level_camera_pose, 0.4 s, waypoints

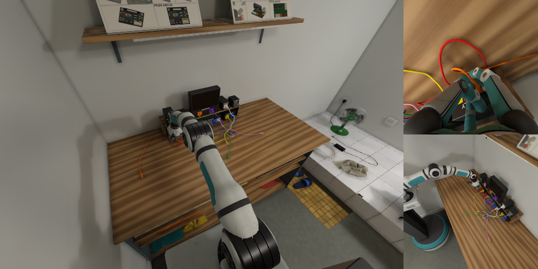R -194 798 829, -14 95 28, -39 -31 87, 26, tips 0 28 99, 9 -3 147, 11 14 147, -11 14 148, -9 -3 148. Base. Camera 835, 0 68 73, 100 0 0
R452700457486595528461469587026t500500500i500500500m500500500r500500500l500500500 B500500500

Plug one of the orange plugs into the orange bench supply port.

R451700459486595528461469587012t500500501i490504494m490495495r510496496l509503494
